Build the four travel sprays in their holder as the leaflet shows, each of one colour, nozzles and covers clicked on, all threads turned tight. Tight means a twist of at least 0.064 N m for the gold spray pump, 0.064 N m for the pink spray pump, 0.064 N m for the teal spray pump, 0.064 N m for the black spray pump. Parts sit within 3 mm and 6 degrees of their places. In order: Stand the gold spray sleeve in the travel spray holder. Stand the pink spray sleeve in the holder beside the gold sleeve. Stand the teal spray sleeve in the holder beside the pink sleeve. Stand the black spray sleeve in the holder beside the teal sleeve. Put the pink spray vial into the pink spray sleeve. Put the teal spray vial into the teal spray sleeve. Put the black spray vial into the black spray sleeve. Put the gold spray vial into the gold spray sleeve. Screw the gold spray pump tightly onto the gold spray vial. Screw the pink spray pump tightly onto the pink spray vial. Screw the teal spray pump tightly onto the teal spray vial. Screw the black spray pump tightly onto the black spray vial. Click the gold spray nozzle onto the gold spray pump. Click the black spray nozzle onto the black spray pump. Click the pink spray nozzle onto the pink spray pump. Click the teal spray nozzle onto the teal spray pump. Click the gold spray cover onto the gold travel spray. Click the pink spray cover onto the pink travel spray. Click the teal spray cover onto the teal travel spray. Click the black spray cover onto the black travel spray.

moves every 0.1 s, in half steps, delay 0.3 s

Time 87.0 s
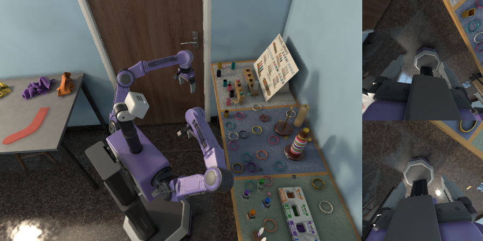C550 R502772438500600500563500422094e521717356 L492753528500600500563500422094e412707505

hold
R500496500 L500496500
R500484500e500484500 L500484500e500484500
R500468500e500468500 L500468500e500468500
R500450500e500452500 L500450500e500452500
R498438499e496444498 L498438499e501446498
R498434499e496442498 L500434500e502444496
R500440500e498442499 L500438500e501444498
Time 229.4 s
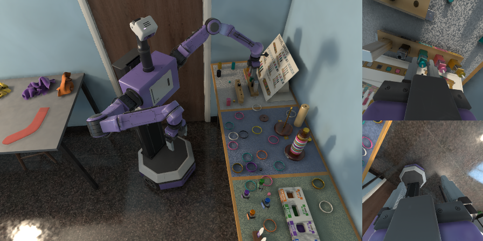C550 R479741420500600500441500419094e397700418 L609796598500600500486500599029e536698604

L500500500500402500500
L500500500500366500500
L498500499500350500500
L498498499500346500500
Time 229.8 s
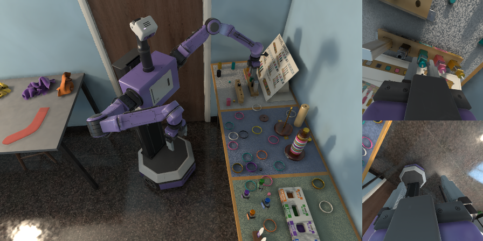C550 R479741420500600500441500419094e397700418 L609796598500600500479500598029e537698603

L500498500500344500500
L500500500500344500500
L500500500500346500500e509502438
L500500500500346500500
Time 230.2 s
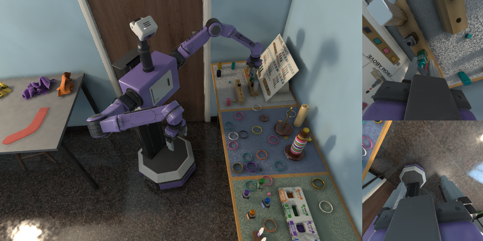C550 R479741420500600500441500419094e397700418 L609796598500600500415500553029e538696594

L500500500500346500500
L500500500500344500500
L500500500500344500500
L500498500498344499500e505514452
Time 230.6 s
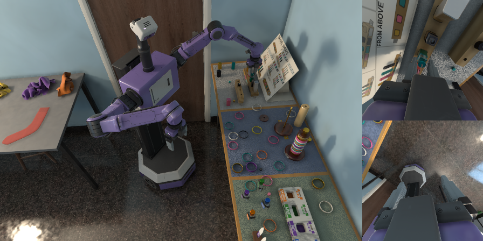C550 R479741420500600500441500419094e397700418 L609796598500600500406500467029e539696584

L500498500498346499500
L498500499500346500500
L498500499500346500500
L501500498500344500500
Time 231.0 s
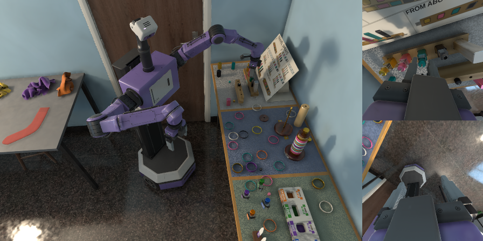C550 R479741420500600500441500419094e397700418 L609796598500600500478500403029e541698574

L500500500500344500500e506518465
L500500500500344500500
L500500500500346500500
L502500501500346500500
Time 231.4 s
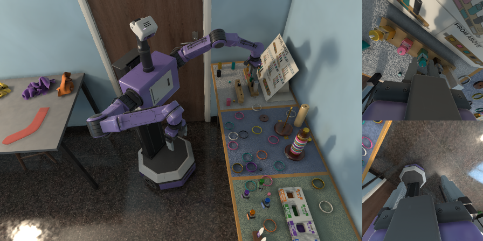C550 R479741420500600500441500419094e397700418 L609796598500600500552500415029e541700569

L503500499499346497500e503518475
L500500500501344498500
L500500500501352498500
L500500500500394500500
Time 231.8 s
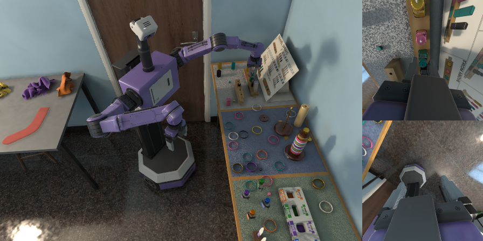C550 R479741420500600500441500419094e397700418 L609796598500600500599500487029e542703565

L500500500500442500484
hold
hold
hold
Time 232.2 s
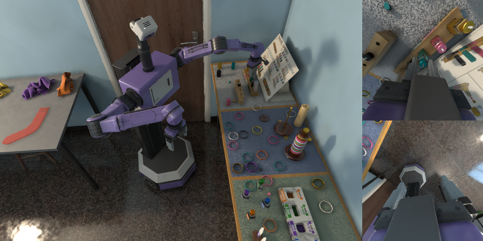C550 R479741420500600500441500419094e397700418 L609796598500600500574500567029e542706561

L500500500500508500500
L500500500500550500500e499498502
L500500500500598500500
L500500500500636500500
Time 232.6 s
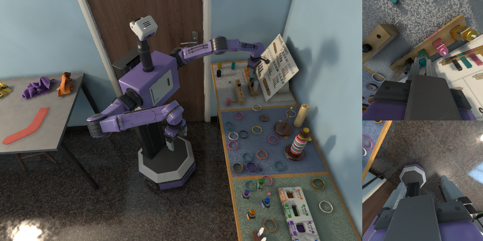C550 R479741420500600500441500419094e397700418 L609796598500600500571500571019e542706561

L500500500500650500500e498486519
L500500500500654500500
L499500502500654500500
L500500500500656500500e497484525
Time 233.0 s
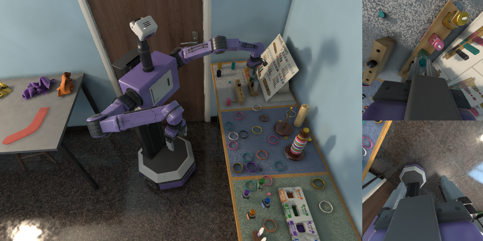C550 R479741420500600500441500419094e397700418 L609796598500600500597500525019e542704563

L499500502500656500500
L500500500500656500500
L500500500500656500500
L500500500500654500500e496484536
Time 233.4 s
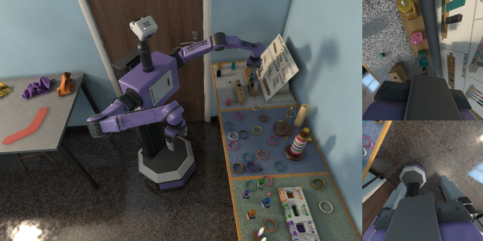C550 R479741420500600500441500419094e397700418 L609796598500600500580500440019e541701567

L500500500500656500500
L498500499500656500500
L498500499500656500500
L498500499499654502500
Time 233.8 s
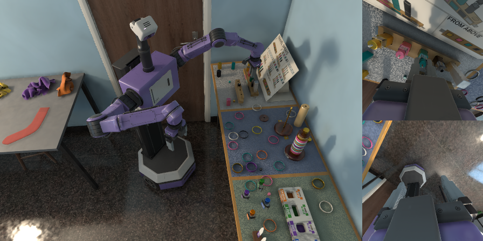C550 R479741420500600500441500419094e397700418 L609796598500600500504500400019e541698573

L500500500499654502500e496492547
L500500500499656502500
L500500500500656500500
L500500500500656500500
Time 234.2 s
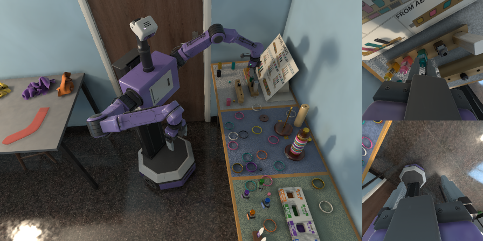C550 R479741420500600500441500419094e397700418 L609796598500600500425500434019e540696581

L500500500500654500500
L500500500500654500500
L500500500500656500500
L500500500500656500500e491512556
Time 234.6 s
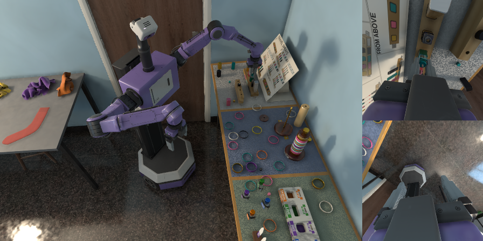C550 R479741420500600500441500419094e397700418 L609796598500600500402500517019e539696590

L498500499500648500504
L500500500500606500500
L500500500500558500500
L500500500500522500500
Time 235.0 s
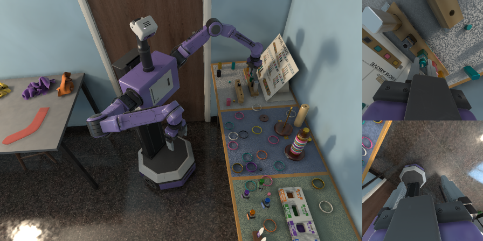C550 R479741420500600500441500419094e397700418 L609796598500600500442500581019e538697598

hold
hold
hold
hold
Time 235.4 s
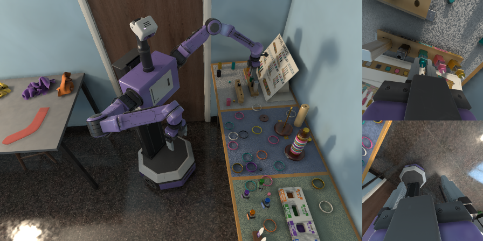C550 R479741420500600500441500419094e397700418 L609796598500600500485500599019e537698603

hold
L500500500500480500500
L500500500500462500500
L500500500500462500500
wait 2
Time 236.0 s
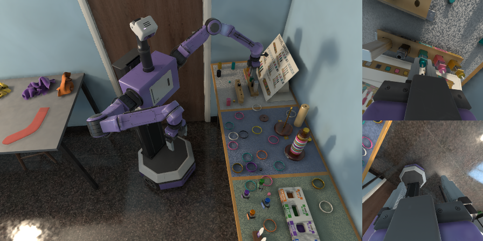C550 R479741420500600500441500419094e397700418 L609796598500600500477500597019e537698602

L500500500500498500513
hold
hold
hold
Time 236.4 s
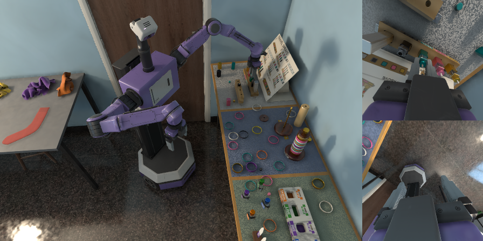C550 R479741420500600500441500419094e397700418 L609796598500600500468500595019e537698601

L500496500500498500500
L500480500500478500500
L500462500500454500500
L498450499500416500500
L492448494500386500504
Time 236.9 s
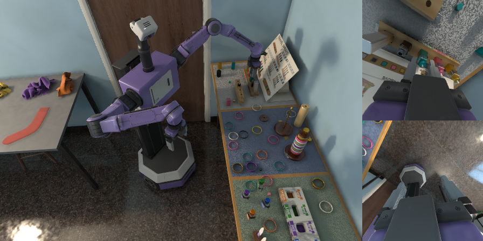C550 R479741420500600500441500419094e397700418 L609796598500600500465500594032e537697600

L480464482500366500500
L463480467500358500500
L443494448500356500500e472454409
L427498434500356500500e462450398
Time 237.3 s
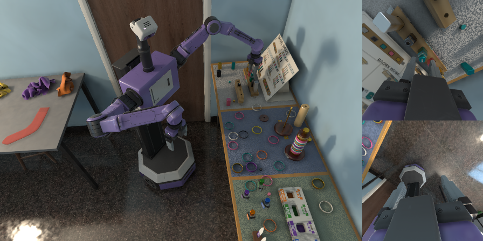C550 R479741420500600500441500419094e397700418 L608788597500600500420500560036e535692594

L415500427500356500500e455454390
L413504423500356500500e452462391
L417516427499356502500e455478394
L425526434497356501500e463492401
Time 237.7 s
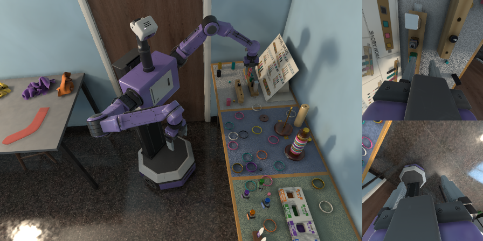C550 R480741420500600500441500419094e397700418 L599787589501600500400501492036e531686582

L444526451497358501500
L462516469499364502500
L481506484499388502500
L490502493499418502500
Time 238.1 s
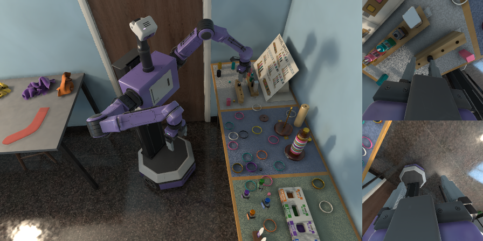C550 R479741420500600500441500419094e397700418 L584790576501600500447500415036e522681561

L496500498500452500500
hold
hold
hold
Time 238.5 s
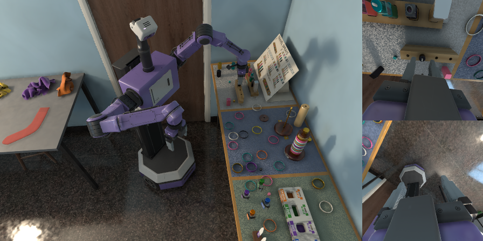C550 R479741420500600500441500419094e397700418 L582791574500600500498500400036e521682554

hold
L500524500
L499546502
L499552502e527524499
L501538503e521518499
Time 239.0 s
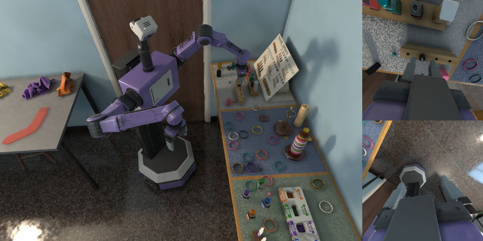C550 R479741420500600500441500419094e397700418 L582791575500600501501501400036e520682554

L500518500498500499500e510510498
L498506499498500499464e504504500
Le502502501
L500500500
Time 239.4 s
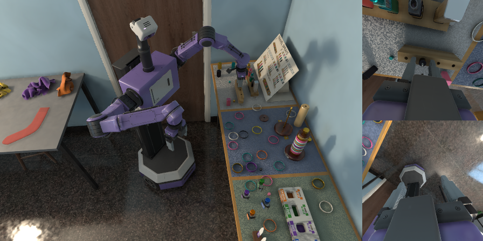C550 R480741420500600500441500419094e397700418 L582798575500600500501500400036e524686554

hold
L500498500500496500500
L500480500500478500500
L500458500500454500500
L500422500500418500500
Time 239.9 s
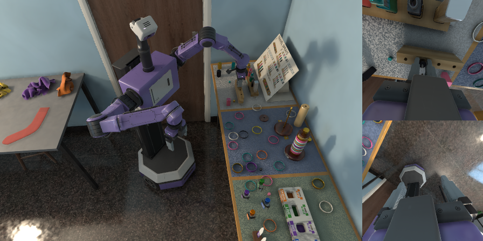C550 R479741420500600500441500419094e397700418 L582799575500600500501500400018e525686554

L500398500500390500500
L502390501500370500500
L510400502499362502500e464496465
L529430509499358502500e497514474
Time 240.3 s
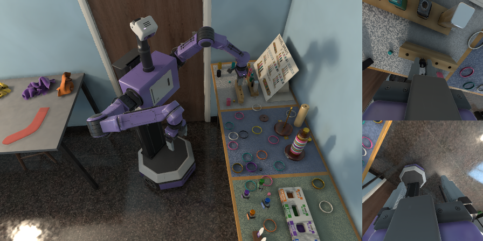C550 R480741420500600500441500419094e397700418 L582793575500600500523500403018e521684552

L552462516499356502500e527530486
L575486524500356500500e555542502
L590498529500358500500e570550516
L597500533501358498500e575554524
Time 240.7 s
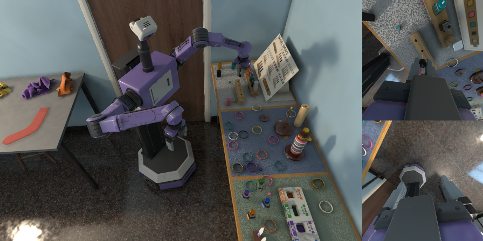C550 R479741420500600500441500419094e397700418 L583776575500600500584500445018e515683546

L598500531501358498500e574556531
L585500527501364498500e563550530
L565502522499376497500e548542525
L541506513499408497500
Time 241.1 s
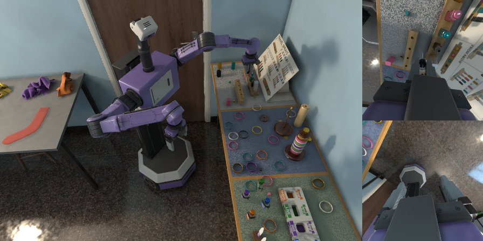C550 R480741420500600500441500419094e397700418 L597775579499600500597501524018e525690548

L519510507501442498500
L508510502501472498500
L502510501
hold
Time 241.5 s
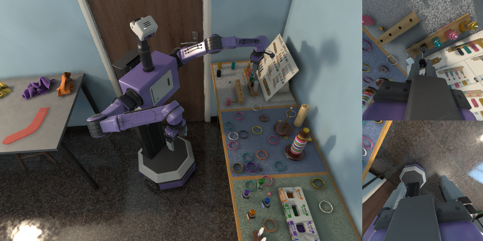C550 R480741420500600500441500419094e397700418 L609775583500600500557500582018e534698552

hold
hold
hold
L497504501500500500504
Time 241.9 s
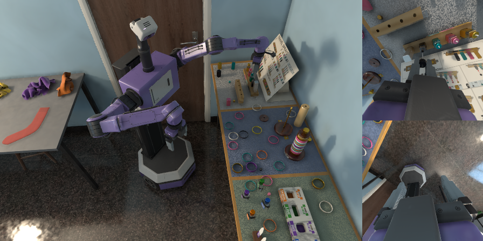C550 R479741420500600500441500419094e397700418 L610777584500600500547500588018e535699552

L496510500
L496524500
L497538501
L499556502
